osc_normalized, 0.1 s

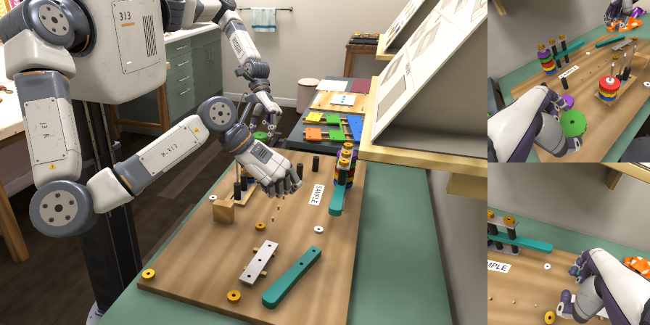R 513 -94 143, 7 31 -95, 98 -21 0, 16, tips 17 25 107, 17 69 108, 7 43 74, -10 40 66, -22 39 59. L 352 269 111, -16 -39 -91, -93 36 1, 32, tips 14 -14 124, 15 -77 125, 6 -45 62, -10 -43 56, -22 -42 51. Base. Camera 687 -747 567, -32 83 -46, 93 36 -1

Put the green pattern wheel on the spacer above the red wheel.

[0.070, 0.035, -0.043, 0.017, -0.011, -0.106, 0.66, 0.000, 0.000, 0.000, 0.000, 0.000, 0.000, 0.000, 0.000, 0.000, 0.000, 0.000, 0.000, 0.000, 0.000, 0.000, 0.031, -0.114, 0.074, -0.005, -0.001, 0.017, 0.65, 0.000, 0.000, 0.000, 0.000, 0.000, 0.000, 0.000, 0.000, 0.000, 0.000, 0.000, 0.000, 0.000, 0.000, 0.000, 0.000, 0.000, 0.000]
